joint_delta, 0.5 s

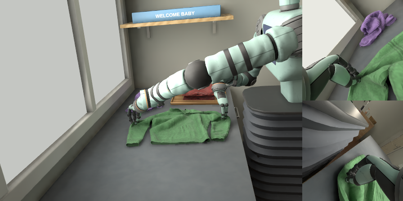R joints 16 29 -40 128 82 -99 -4, 263 -45 808, 0 0 -100, -9 100 0, 0, tips 12 30 105, 19 39 105, 6 39 106. L joints 77 22 -91 48 80 -12 18, 663 -3 808, 21 -18 -96, -74 62 -28, 0, tips 13 -27 105, 19 -39 105, 3 -38 105. Torso joints 251. Base. Camera 323 1092 1290, 21 -92 -32, -98 -19 -9

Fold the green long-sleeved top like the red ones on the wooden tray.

R493533514515536502472500t503524490i496486493m499492495 L480468552480323495639500t502476491i497514493m502506497 T499 B500500500
